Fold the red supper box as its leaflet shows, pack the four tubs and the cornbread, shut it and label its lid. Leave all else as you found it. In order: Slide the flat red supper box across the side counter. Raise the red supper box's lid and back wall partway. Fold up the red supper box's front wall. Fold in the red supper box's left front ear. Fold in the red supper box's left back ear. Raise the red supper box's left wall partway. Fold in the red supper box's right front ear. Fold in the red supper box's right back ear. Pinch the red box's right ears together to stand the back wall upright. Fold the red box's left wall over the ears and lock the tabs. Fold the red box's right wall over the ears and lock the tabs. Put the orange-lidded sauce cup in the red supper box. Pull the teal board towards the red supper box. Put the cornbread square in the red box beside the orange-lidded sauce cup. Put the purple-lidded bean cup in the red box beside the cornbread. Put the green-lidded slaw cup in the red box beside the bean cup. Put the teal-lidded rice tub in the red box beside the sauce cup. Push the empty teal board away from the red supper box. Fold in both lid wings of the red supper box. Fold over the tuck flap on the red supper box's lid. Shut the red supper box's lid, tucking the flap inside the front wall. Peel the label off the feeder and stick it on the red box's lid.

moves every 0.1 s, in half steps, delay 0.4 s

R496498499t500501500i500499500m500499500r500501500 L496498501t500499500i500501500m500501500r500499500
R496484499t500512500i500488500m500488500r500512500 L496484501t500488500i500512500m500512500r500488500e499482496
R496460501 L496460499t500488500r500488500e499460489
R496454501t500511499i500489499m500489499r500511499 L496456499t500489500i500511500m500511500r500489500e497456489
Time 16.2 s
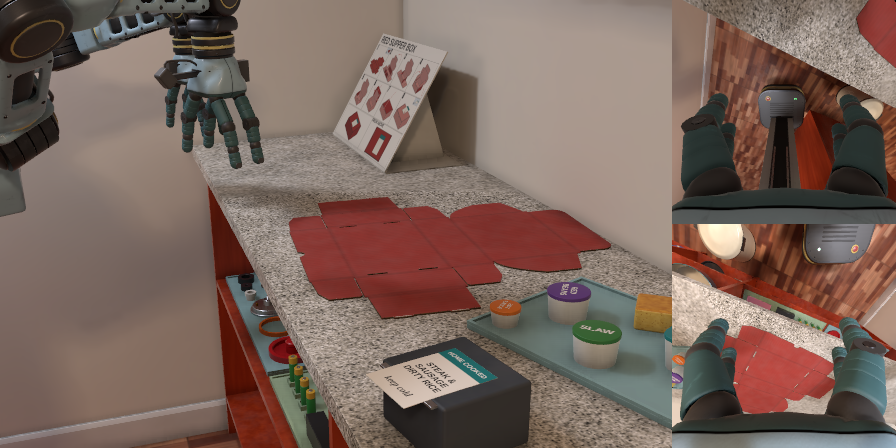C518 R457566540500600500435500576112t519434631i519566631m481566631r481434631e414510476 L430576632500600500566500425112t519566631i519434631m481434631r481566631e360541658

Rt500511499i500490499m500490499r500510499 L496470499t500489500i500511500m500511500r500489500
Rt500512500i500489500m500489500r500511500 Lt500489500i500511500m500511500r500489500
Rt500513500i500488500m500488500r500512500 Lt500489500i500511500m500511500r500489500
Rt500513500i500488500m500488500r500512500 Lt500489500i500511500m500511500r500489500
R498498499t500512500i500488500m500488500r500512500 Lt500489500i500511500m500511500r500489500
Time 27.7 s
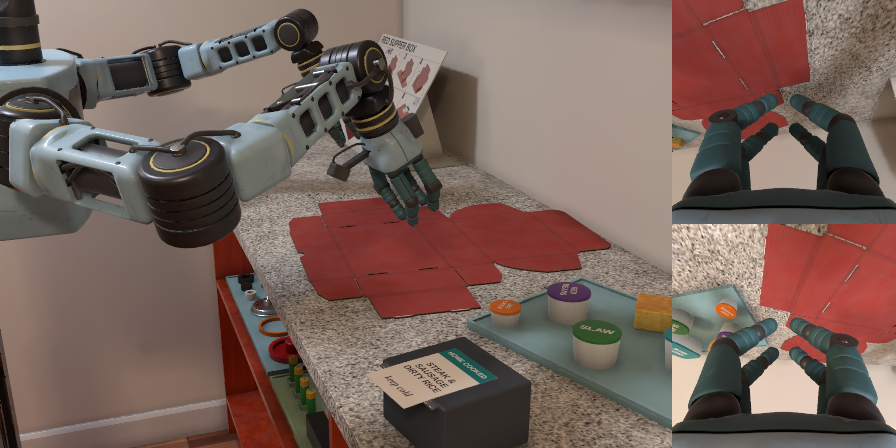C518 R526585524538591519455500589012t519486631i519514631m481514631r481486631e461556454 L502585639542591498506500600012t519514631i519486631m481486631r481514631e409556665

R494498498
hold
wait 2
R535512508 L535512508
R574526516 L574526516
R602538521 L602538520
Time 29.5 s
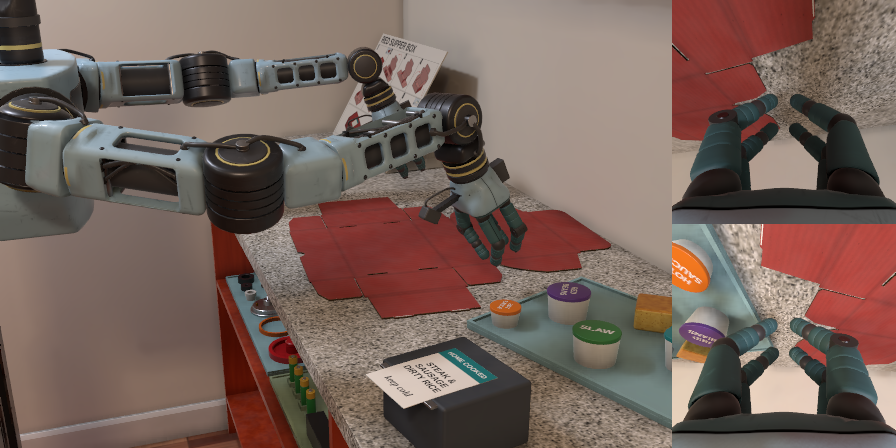C518 R557604530536591519455499589012t519486631i519514631m481514631r481486631e472561479 L534604646541591496507501600012t519514631i519486631m481486631r481514631e434556635

hold
L492498498
L490498497
hold
hold
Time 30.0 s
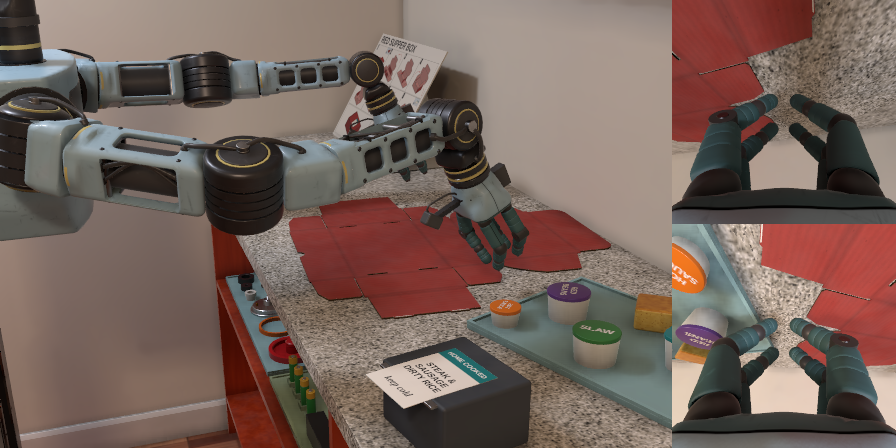C518 R557605530538591519455500590012t519486631i519514631m481514631r481486631e472562479 L534605646542591497506500600012t519514631i519486631m481486631r481514631e435556634

hold
R496526501 L494526500
R494552500e496516501 L492552500
R491564502 L492564500
R492556500 L490556499
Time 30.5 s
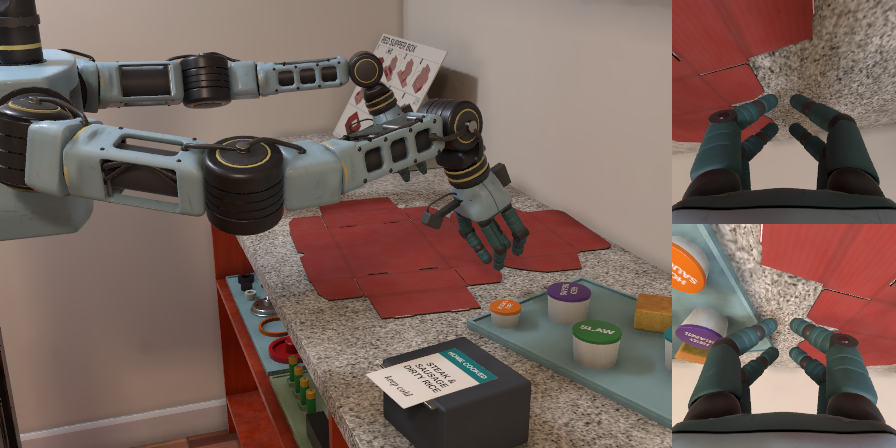C518 R557605530538591519455500590012t519486631i519514631m481514631r481486631e472562479 L534605646542591498506500600012t519514631i519486631m481486631r481514631e434557635

R486538498 L484540498
R480524497 L478524496
R468510497 L464510496
R457508497 L449510497e456522569
R451508499499498502500 L438510498498498501500e444516576
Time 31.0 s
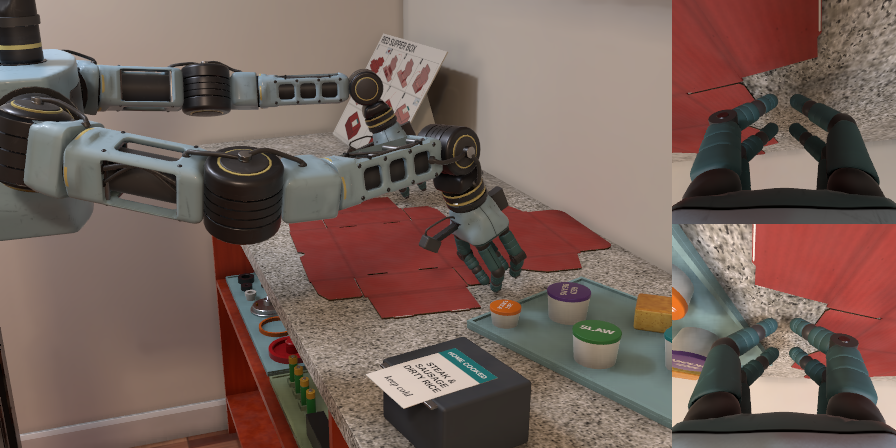C518 R557615530538591519455500590012t519486631i519514631m481514631r481486631e471565478 L533615646542591497506500600012t519514631i519486631m481486631r481514631e434561634

R448508500499496502500i500503501 L432510498498496501500i500498501
R448508502499494502500 L428510499498496501500
R445508504i500504501 L426510498499496502500t501501501i500497502
R445508504501494502500 L426510498499496502500t501502501
R445508504t501501501i500505502 L426510498499496504500i500496502
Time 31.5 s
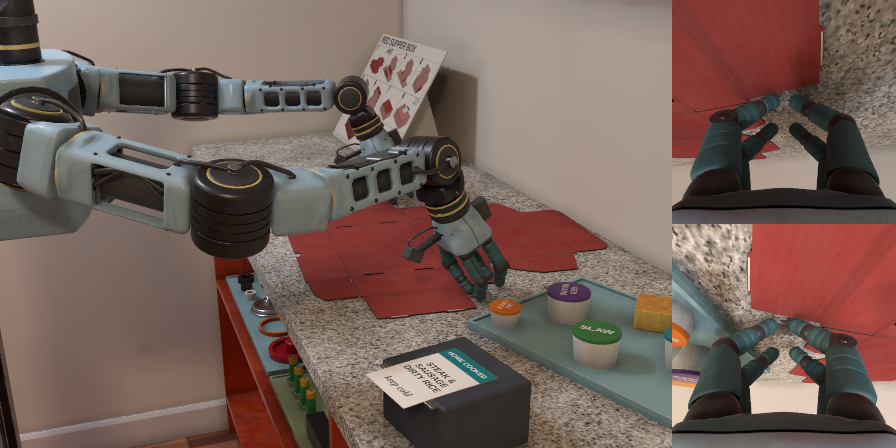C518 R550617530538590519455500589010t518486631i519512630m481514631r481486631e469567472 L526617645543590498506499600009t518513631i519488630m481486631r481514631e426566647

R448508502499494502500 L428510499497496503500i500496502
R447508504 L428510499497496503500
R447508504499496502500t502500500 L428512499499496502500i500495502
R445510504501496502500i500504501 L428512499499496502500t502502500
R445510504501496502500 L428512499499496502500
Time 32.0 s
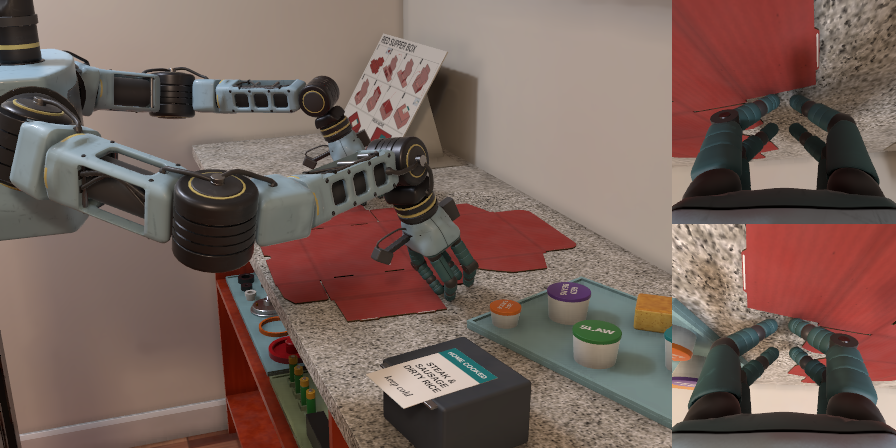C518 R539617530538590520452500588011t518486631i519513630m481514631r481486631e465568464 L510617645543590500502499600009t518513631i519488630m481486631r481514631e412567661

R448510502499494502500 L432512500499496504500t501501501i500495502
R464510503499496502500 L452512501
L475512501i500495502
L490512499499500502500
R496510501 L496512501
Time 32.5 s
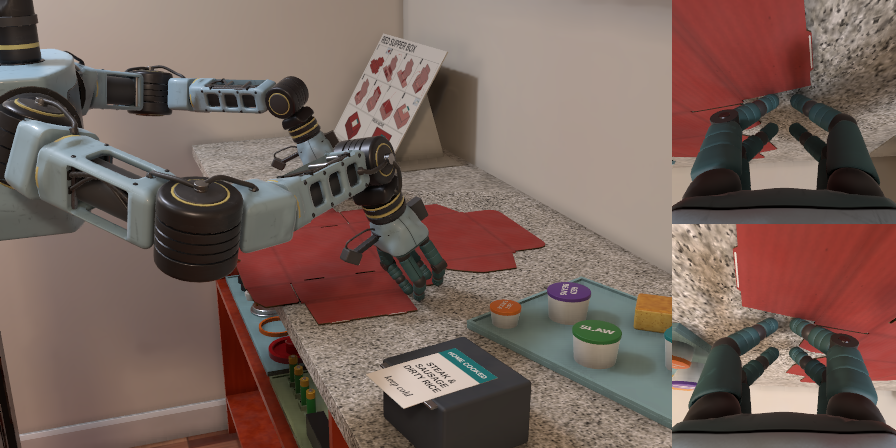C518 R527617531537590522449500586011t519486631i519514631m481514631r481486631e462568458 L495616644543590501499500600011t519514631i519487631m481486631r481514631e399567668

hold
R496502501t501493500i500510501m500506500r500493500 L498506501
R503472503501502502500t501479500i500525500m500518500r500482500 L501476502
R514438508507504504500t500469499i500535499m500523500r500477500 L505446497t501502500
R533424517525514515500t499478499i500523499e516478517 L496430468500502500500t500501500i500499500e515476500
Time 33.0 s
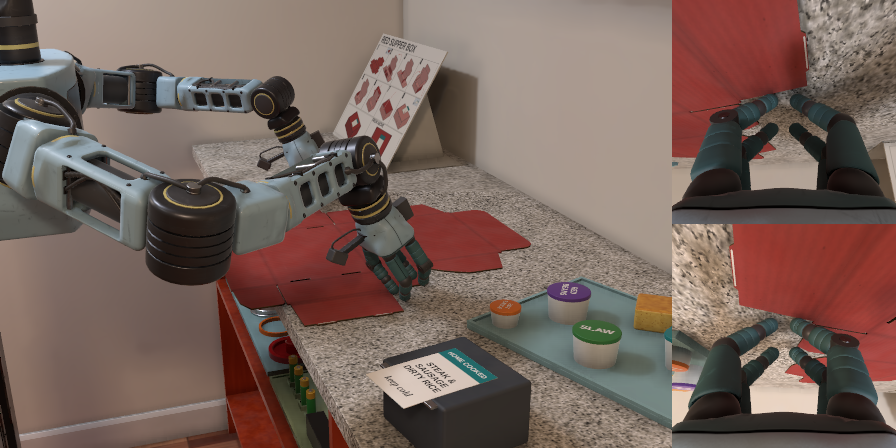C518 R523617531537590522448501585012t519486631i519514631m481514631r481486631e460568456 L489616644543590501498500600011t519514631i519486631m481486631r481514631e394567670

R545436525543526526500t499493500i500506500 L477442432499506502500t499499499i500502499e515480498
R556458532559534535500t500502500i500497500 L462468403501510502500i500503498e516490496
R559474535565538536500i500495500m500502500 L453486390501510504500
R560484537568540539500t500502500 L451496383501510504500
R558488537568540539500 L449498383499510504500i500501500
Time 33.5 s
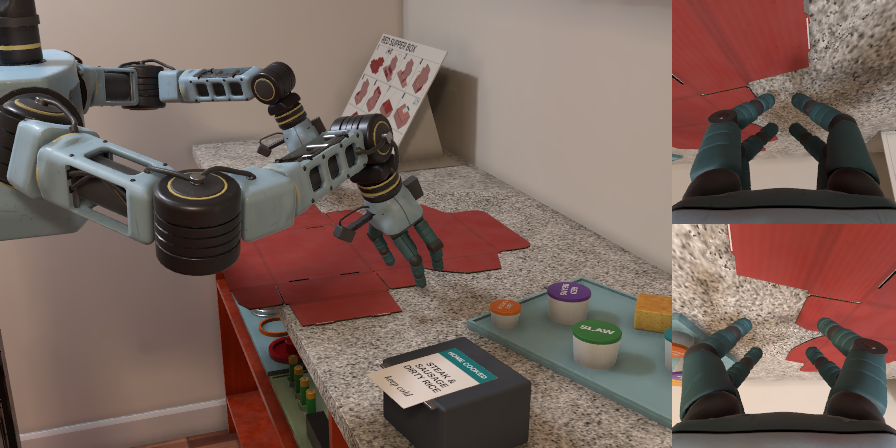C518 R527608533532590528452490587069t519458630i519543631m481535631r481465631e462565457 L489608641542591501498500600016t519515632i519483632m481486631r481514631e395565670

R558490539569540537500 L447498382499512504500
R554498537565538536500 L445500381499512504500
R541520534552532529500 L448500380499512504500
R524542525536522520500 L448498380498510506500
R510540515518512509500 L447498382498510506500
